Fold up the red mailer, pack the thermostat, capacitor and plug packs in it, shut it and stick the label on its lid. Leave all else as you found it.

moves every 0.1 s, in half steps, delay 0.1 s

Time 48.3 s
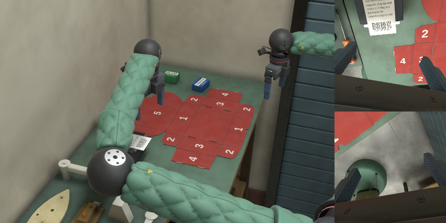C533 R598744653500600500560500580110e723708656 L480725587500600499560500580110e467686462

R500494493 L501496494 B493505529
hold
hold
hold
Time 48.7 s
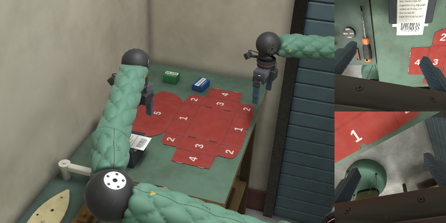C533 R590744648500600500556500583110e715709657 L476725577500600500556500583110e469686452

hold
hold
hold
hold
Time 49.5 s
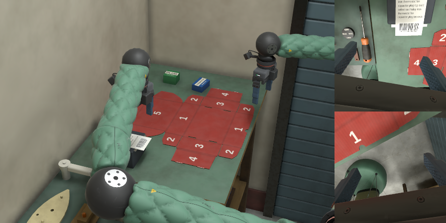C533 R590744648500600500556500583110e714709657 L476725577500600500556500583110e469686451

R501494496 L501494496
R499488497e491490503 L502490497e501498513
R501482498e491482503 L501482498e501490513
R501474498e491476503 L501474498e498484513
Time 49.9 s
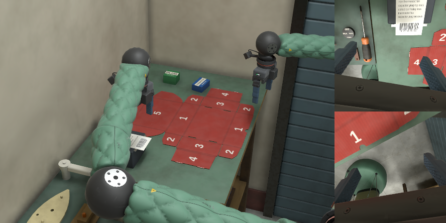C533 R590743648500600500556500583110e714708657 L476724576500600500556500583110e469686451

R502470497e491470503 L501468496e499478512
R501462496e491462503 L501464496e499472512
R501456496e491456503 L499458497e501466513
R499450497e491454503 L501450498e500462514
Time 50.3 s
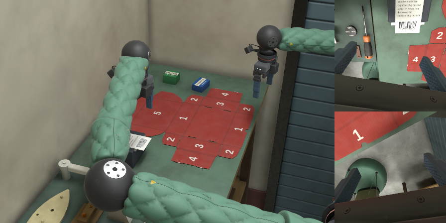C533 R590736648500600500556500583110e714702657 L476717576500600500556500583110e469680451

R501444498e491452503 L502446497e501458513
R501442498e491452503 L502444497e501458513
R499446497e491452503 L499448497e501460513
R501454496e491456503 L499454497e500464514
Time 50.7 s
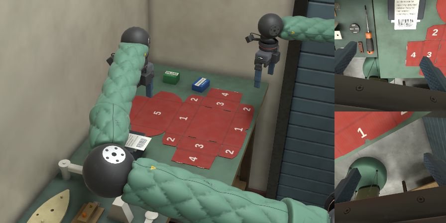C533 R590724648500600500556500583110e714690657 L476705576500600500556500583110e469668451

R499452497e491454503 L499452497e500462514
R501454498e491454503 L502454497e501462513
R499454497e491456503 L502454497e501464513
R501460496e491460503 L501460496e500470514
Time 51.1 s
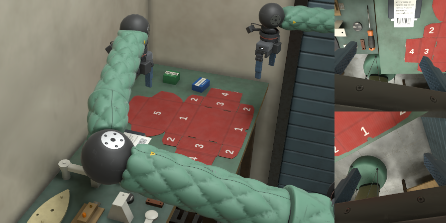C533 R590716648500600500556500583110e714683657 L476697576500600500556500583110e469660451

R501458496e491460503 L499458497e500468514
R502458497e491458503 L499458497e500466514
R502456497e491456503 L502456497e500466514
R499454497e491456503 L502456497e500464514
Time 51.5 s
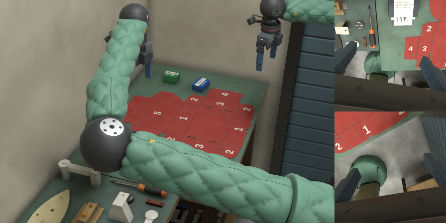C533 R590708648500600500556500583110e714675657 L476689576500600500556500583110e469652451

R499454497e489454505 L501454496e500464514
R501454496e491454503 L501454496e500464514
R501452496e491454503 L499454497e500462514
R501450496e491452503 L501450498e502460516
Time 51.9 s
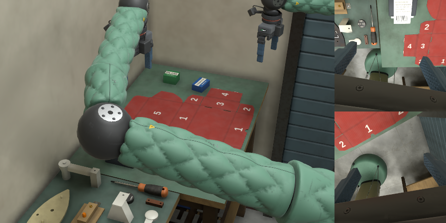C533 R590697648500600500556500583110e714663657 L476678576500600500556500583110e469641451

R502458497e491456503 L502456497e500464514
R501452498e491454503 L501454496e500462514
R501450498e488454504 L501452496e500462514
R499450497e488452504 L499452497e500460514
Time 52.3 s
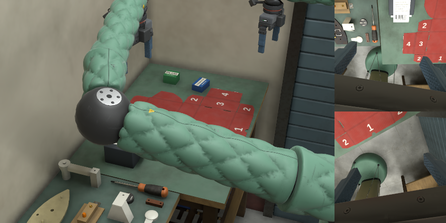C533 R590689648500600500556500583110e714657657 L476670576500600500556500583110e469634451

R501454496e489452505 L502454497e502462516
R501454496e491454503 L501454496e502464516
R501458496e491458503 L501458496e500468514
R501456496e488458504 L501458496e500466514
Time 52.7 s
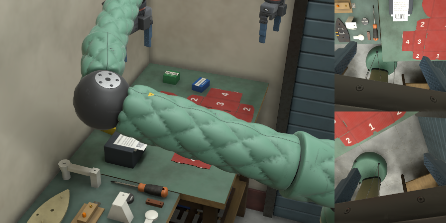C533 R590679648500600500556500583110e714645657 L476660576500600500556500583110e469623451

R502456497e488456504 L502458497e499466516
R501450498e488452504 L502450497e501462517
R501450496e488452504 L501452496e501462517
R501452496e488454504 L499452497e502462516
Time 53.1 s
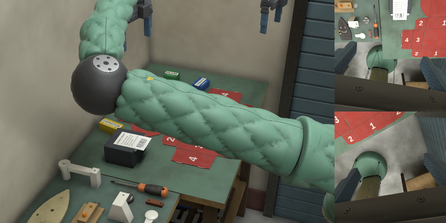C533 R590670648500600500556500583110e714636657 L476651576500600500556500583110e469614451

R501458496e488456504 L499458497e502466516
R501458498e488458504 L502458497e501468517
R501456498e488456504 L502456497e499466516
R501450496e488452504 L501452496e502462516
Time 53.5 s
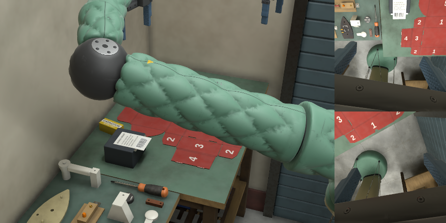C533 R590663648500600500556500583110e714630657 L476644577500600500556500583110e469608451

R502458494e488458504 L501460496e502468516
R501462496e488462504 L501464496e499472516
R501458496e488458504 L501458496e499468516
R499452497e488452504 L501452496e501462517
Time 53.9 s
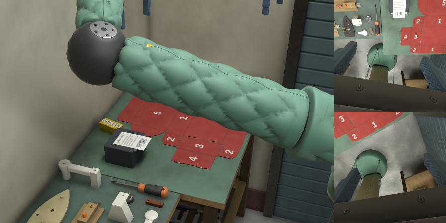C533 R590655648500600500556500583110e714622657 L476636577500600500556500583110e469599451

R502454497e488454504 L502454497e501462517
R502462497e489456505 L502464497e499466516
R501468496e489460505 L501470496e499472516
R501474496e488470504 L501476496e500482514
